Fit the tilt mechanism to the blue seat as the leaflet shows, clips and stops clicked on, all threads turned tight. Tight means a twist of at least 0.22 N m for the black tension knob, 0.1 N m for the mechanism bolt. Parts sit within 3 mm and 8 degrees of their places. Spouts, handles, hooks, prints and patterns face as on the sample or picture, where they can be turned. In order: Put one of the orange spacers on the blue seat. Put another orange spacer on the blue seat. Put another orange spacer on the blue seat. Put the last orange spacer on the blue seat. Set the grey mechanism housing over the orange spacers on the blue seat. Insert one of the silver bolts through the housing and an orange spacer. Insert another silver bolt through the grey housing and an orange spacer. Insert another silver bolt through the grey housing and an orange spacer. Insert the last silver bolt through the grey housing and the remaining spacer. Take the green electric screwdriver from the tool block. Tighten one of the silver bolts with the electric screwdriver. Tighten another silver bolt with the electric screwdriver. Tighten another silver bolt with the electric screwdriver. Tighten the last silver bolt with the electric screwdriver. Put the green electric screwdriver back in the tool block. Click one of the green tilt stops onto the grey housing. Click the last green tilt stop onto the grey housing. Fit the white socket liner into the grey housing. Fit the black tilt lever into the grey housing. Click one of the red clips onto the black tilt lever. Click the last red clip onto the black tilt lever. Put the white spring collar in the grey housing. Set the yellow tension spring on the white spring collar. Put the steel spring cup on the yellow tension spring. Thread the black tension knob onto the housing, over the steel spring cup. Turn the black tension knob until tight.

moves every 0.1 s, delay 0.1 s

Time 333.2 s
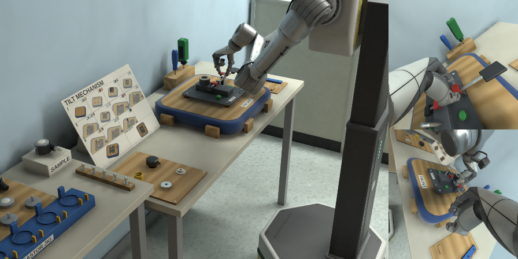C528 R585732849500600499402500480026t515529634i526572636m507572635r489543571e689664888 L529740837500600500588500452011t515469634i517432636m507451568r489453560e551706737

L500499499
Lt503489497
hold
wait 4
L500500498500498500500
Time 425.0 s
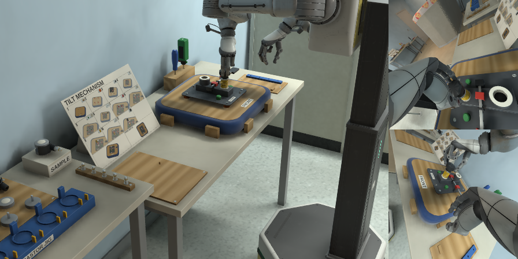C528 R585732849500600500402500480026t515529634i526572636m507572635r489543571e689664888 L530729812500600500496500600044t513481634i526420636m507421636r489453560e518641762

Lt499507500i500491500m500490500r500501505
Lt499504501i499495500m500494500r500501506
Lt500500501m500499500r500501506
Li500501500m500502500r500501505
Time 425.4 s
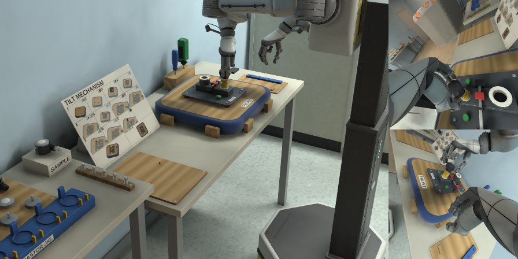C528 R585732849500600500402500480026t515529634i526572636m507572635r489543571e689664888 L530729812500600500495500600060t512487634i526412636m507411636r489455565e518641762

Li500502500r500501504
Lt500499500
L501500498500492500500
L501500498500471500500
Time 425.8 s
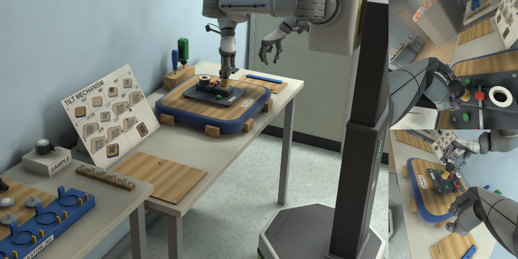C528 R585732849500600499402500480026t515529634i526572636m507572635r489543571e689664888 L530729812500600500495500600057t513486634i526413636m507413636r489456571e518641762

L500500498500452500500e493508488
L499499498501444500500
L499499498501443500500e482505471
L500499498500444499500
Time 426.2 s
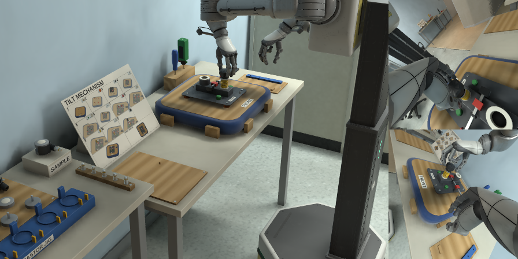C528 R585732850500600499402500480026t515529634i526572636m507572635r489543571e689664888 L530729812499600500440500580056t513486634i525413636m507413636r489456571e515643756

L500498498500444499500e479501460
L501498498501443499500
L500499498501443500500e479494451
L500499498501443500500
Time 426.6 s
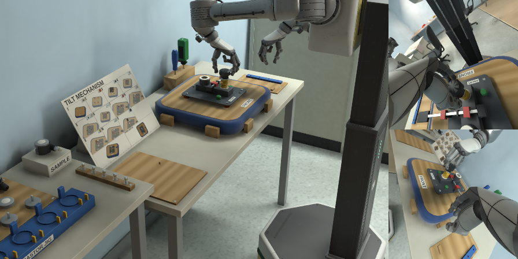C528 R585732849500600499402500480026t515529634i526572636m507572635r489543571e689664888 L530729812499600499401499510056t513486634i525413636m507413636r489456571e506644739

L500499498502448500500e486484462
L501499498502460499500
L501498499502469499500e495478489
L501499499501473500500e497467499
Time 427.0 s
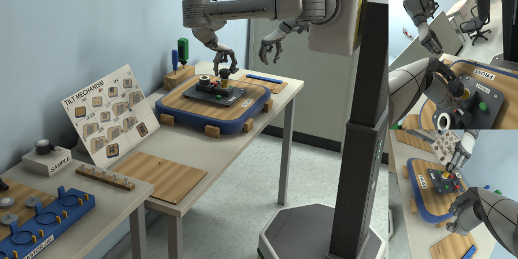C528 R585732849500600500402500480026t515529634i526572636m507572635r489543571e689663888 L529729812500600499422499437056t513485634i525413636m507413636r489456571e500634723

L500499499501474500500e498475499
L502499497501475500500e497509482
L503498497501475500500
L502499497502475500500
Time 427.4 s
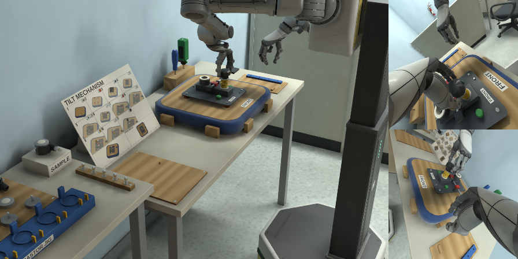C528 R585732850500600499402500480026t515529634i526572636m507572635r489543571e689663888 L529729812500600498447498415056t513485634i525413636m507413636r489456571e499630721

L501500498502475500500
L501500499501468500500
L501500500500456501500
L501499499501447501500
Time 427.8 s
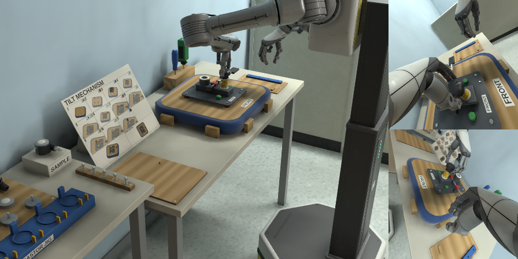C528 R584732849500600500402500480026t515529634i526572636m507572635r489543571e689663888 L530729812501600499485499401056t513485634i525413636m507413636r489456571e501652707

L500499499501443501500e528561507
L500499499501443502500
L500499499500443502500e530543535
L501499499500443501500e529533544
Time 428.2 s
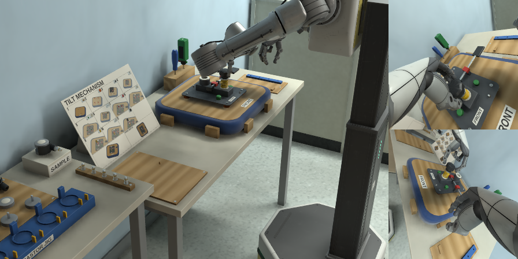C528 R585732849500600500402500480026t515529634i526572636m507572635r489543571e689663888 L530729812501600500561499420056t513485634i525413636m507413636r489456571e512677708

L501499499499443502500
L502499498499456502500e531523539
L502498498499478502500
L501499498499494501500
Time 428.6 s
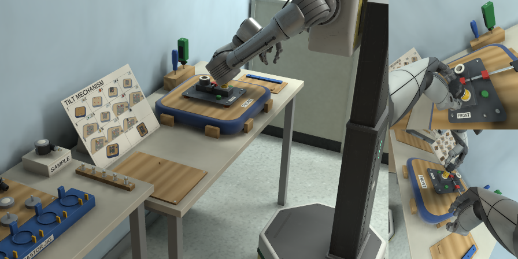C528 R585732850500600499402500480026t515529634i526572636m507572635r489543571e689664888 L530729812501600501599499485056t513485634i525413636m507413636r489456571e525691725

hold
L500499498
Lt501497500i500503500m500504500
Lt501495500i500505500m500505500
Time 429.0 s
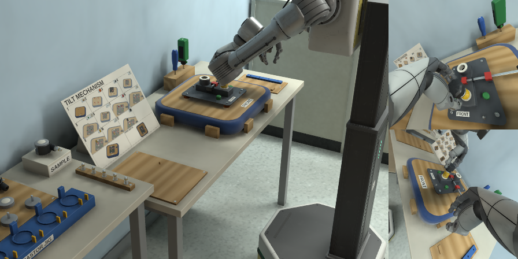C528 R585732849500600500402500480026t515529634i526572636m507572635r489543571e689664888 L530729812500600500600500491056t513485634i525413636m507413636r489456571e526691727

Li500505500m500505500
Lt501496500i500505500m500505500
Lt501496500i500505500m500505500
Lt501496500i500506500m500506500
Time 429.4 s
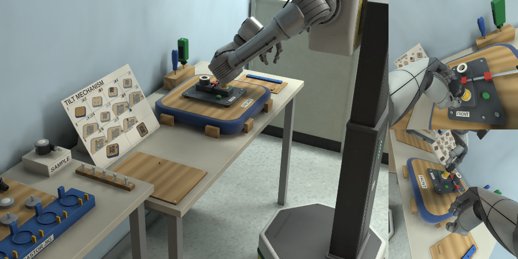C528 R585732849500600500402500480026t515529634i526572636m507572635r489543571e689664888 L530729812500600500600500491045t513481634i525419636m507419636r489456571e526691727

Lt500499500i500501500m500501500
Lt502479496i499510498m500509497r500500498
Lt504460486i498520494m499518492r500500497
Lt507447476i497528491m499525489r500500497
L500499499500513500500t506449477r500500497
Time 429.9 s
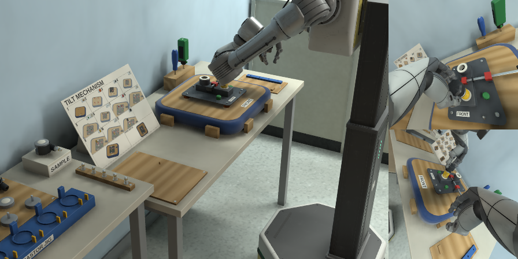C528 R585732849500600499402500480026t515529634i526572636m507572635r489543571e689664888 L530729812500600500600500491039t514477634i526421635m506423635r489456569e526691727

L499499499500535500500t507448476i496529490m500526489r500500497
L499499499501550500500t507449476r500500497e463467462
L500499499501556500500t507449475r500499497
L500499499500557499500t507448475m498526489r500499497
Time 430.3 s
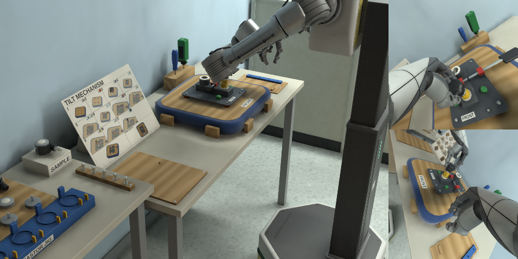C528 R585732849500600499402500480026t515529634i526572636m507572635r489543571e689664888 L530729812500600499587500450039t514477634i526422635m508423635r489456566e518684717

L501499499500557499500t507449476r500499497e472453470
L501499499501557499500t507449476r500499497
L501500498501557499500t506449476e474434500
L501499498501548499500t506448476r500499498
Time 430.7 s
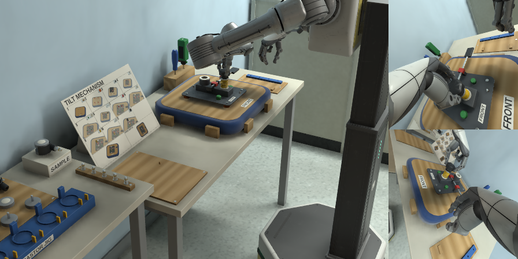C528 R585732849500600500402500480026t515529634i526572636m507572635r489543571e689663888 L530729812499600499511499401038t514477634i525421635m506423635r489454561e502657706

L501499499500533499500t506449476i497530490r500499499
L501499499500522499500t506449476
L501499498500519499500t506449476
L502499498500519499500t506449476
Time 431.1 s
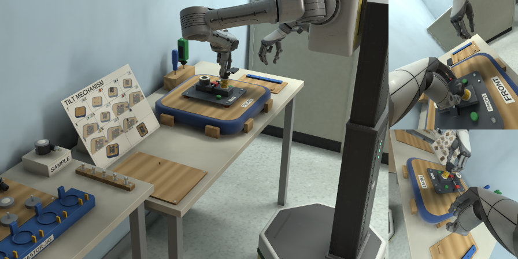C528 R585732850500600499402500480026t515529634i526572636m507572635r489543571e689664888 L530729812500600500467500405038t514477634i526422635m506423635r489453560e499641712

L501499498500518500500t506449476e504448541
Re498501500 L499499498500518501500t506449476e508459539
L500499498500518501500t506449476
L501499498500519500500t506449476e500517500
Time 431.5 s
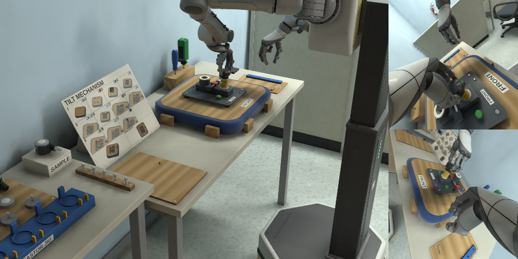C528 R585732850500600500402500480026t515529634i526572636m507572635r489543571e689663888 L530729812500600500443500418038t514476634i526421635m506423635r489453560e500622727

L500499498499520499500t506449476
L501499498499520500500t506449476
L501499498500521500500t505449476
L501499498500531500500t505449476
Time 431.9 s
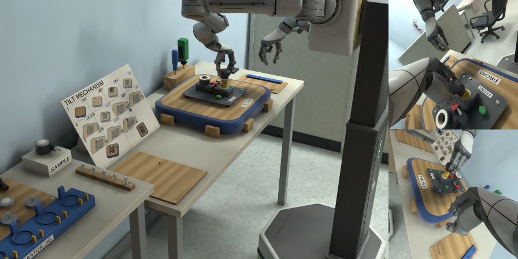C528 R584732849500600500402500480026t515529634i526572636m507572635r489543571e689664888 L530729812500600500422500437038t514476634i526421636m506423635r489453560e500630726

L501499498500545500500t505449476e511524527
L501499498500553500500t505449476
L501498498500556500500t505449476e521512550
L501498498500557501500t505449476
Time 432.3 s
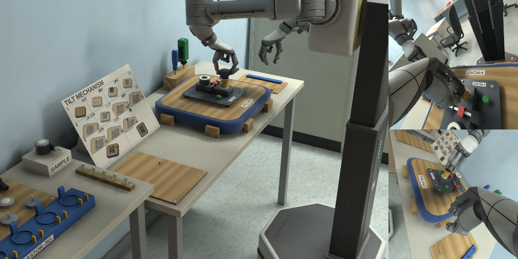C528 R585732849500600499402500480026t515529634i526572636m507572635r489543571e689664888 L530729812500600501400500492038t514477634i526421635m505423635r489453560e504640736

L500499497500557501500t505449476e525503547
L500498497499556501500t505449476e525497543
L500498497499556502500t505449476e524492540
L500498498500557502500t505448476
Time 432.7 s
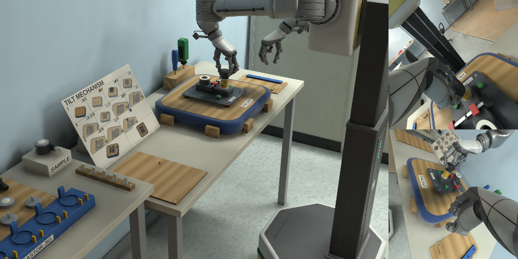C528 R585732850500600499402500480026t515529634i526572636m507572635r489543571e689664888 L530729812501600501427501568038t514477634i526422635m505423635r489453560e513641754

L500498498500556501500t505448476e516491524
L499498498500540501500t505449476
L499498498500518502500t505448476
Lt505448476
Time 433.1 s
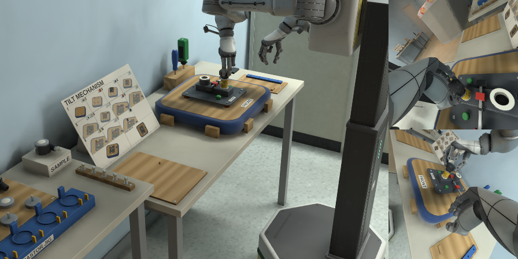C528 R585732849500600499402500480026t515529634i526572636m507572635r489543571e689664888 L530729812501600500492500600038t514477634i526422635m506423635r489453560e519638763

Lt505448476
Lt503452480i497527492m500523491
Lt501477494i499512497m501511497
Lt500501500i499500500m500501500
